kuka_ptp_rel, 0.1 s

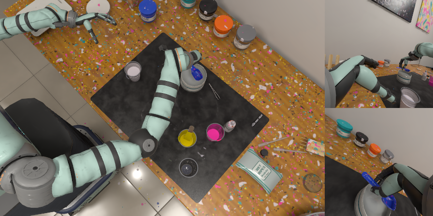R joints 69 35 -37 63 59 -80 70, 718 -201 871, 4 13 -99, 97 -22 1, 11, tips 13 27 104, 18 51 105, 3 51 105. L joints 33 46 -24 109 75 -32 54, 549 100 936, 10 -89 -45, -96 3 -27, 81, tips 13 10 103, 18 -89 104, 3 -89 105. Torso joints 200. Camera 305 -476 1808, 21 22 -95, 72 -70 -1

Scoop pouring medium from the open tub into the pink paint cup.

R: PTP_REL {A1 -1.41, A2 0.65, A3 1.08, A4 0.66, A5 0.55, A6 2.68, A7 -0.83}
R: GRIP(0.0)
R: SET_thumb({thumb_x -1.7, thumb_y 0.6, thumb_z -0.3})
